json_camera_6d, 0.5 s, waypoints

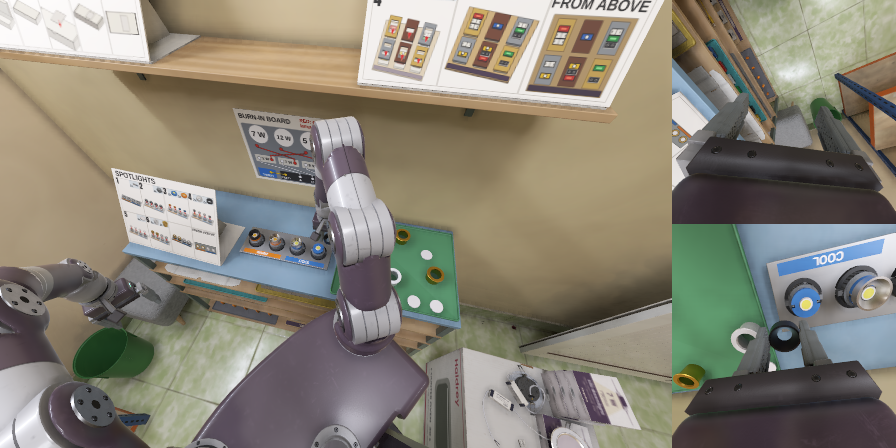R -26 53 867, 1 60 80, -97 -18 14, 42. L -569 248 676, 0 61 80, -74 53 -41, 94. Base. Head -42 53. Camera 819, 0 -60 -80
{"right": {"position": [-0.026, 0.053, 0.867], "rotation": [-0.232, 0.778, -0.584, -0.973, -0.182, 0.144], "gripper": 0.042}, "left": {"position": [-0.569, 0.248, 0.676], "rotation": [0.673, 0.589, -0.448, -0.740, 0.535, -0.408], "gripper": 0.094}, "base": [0.000, 0.000, 0.000], "head": [-0.738, 0.921]}

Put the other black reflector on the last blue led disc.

{"right": {"position": [-0.067, 0.074, 0.858], "rotation": [-0.234, 0.770, -0.594, -0.972, -0.188, 0.139], "gripper": 0.036}, "left": {"position": [-0.569, 0.248, 0.676], "rotation": [0.673, 0.590, -0.447, -0.740, 0.535, -0.408], "gripper": 0.094}, "base": [0.000, 0.000, 0.001], "head": [-0.735, 0.920]}
